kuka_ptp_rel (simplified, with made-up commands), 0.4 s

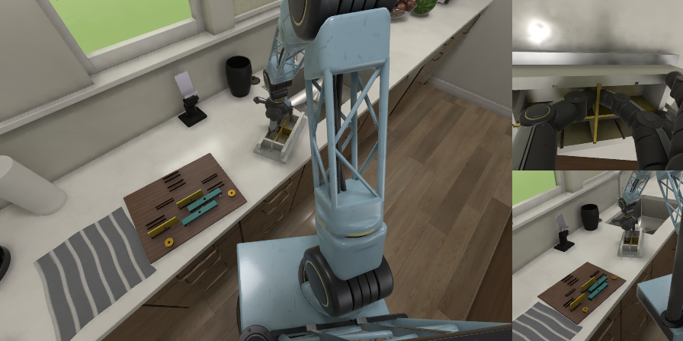R joints -12 30 -9 112 -6 28 41, 713 21 979, 18 -11 -98, 83 -51 21, 0, tips 0 -13 175, 30 94 176, 0 7 177, -30 95 176. Torso joints 536. Camera 10 196 1675, 55 -6 -83, -11 -99 0

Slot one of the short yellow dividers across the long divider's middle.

GRIP(19.3)
SET_thumb({thumb_x 0.0, thumb_y -38.5, thumb_z 11.6})
SET_middle({middle_x 0.0, middle_y 48.1, middle_z 25.5})
